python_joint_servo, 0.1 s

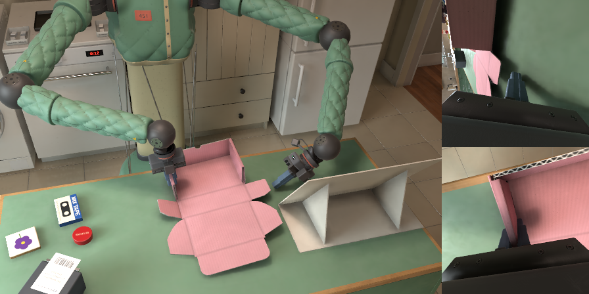R joints 77 30 -88 94 81 -80 60, 800 -15 29, -1 11 -99, -8 99 11, 9. L joints 79 55 -97 80 139 -55 6, 872 330 24, 6 -76 -64, -5 64 -77, 0. Torso joints 721. Base. Camera 1851 -88 1092, -74 17 -66, 20 98 3
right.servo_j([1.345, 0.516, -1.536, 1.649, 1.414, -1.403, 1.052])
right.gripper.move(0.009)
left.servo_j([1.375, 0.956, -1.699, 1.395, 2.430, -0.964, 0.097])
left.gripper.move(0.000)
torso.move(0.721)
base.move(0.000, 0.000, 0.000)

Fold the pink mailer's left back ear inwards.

right.servo_j([1.348, 0.513, -1.539, 1.646, 1.412, -1.410, 1.055])
right.gripper.move(0.000)
left.servo_j([1.389, 0.938, -1.722, 1.413, 2.432, -0.931, 0.115])
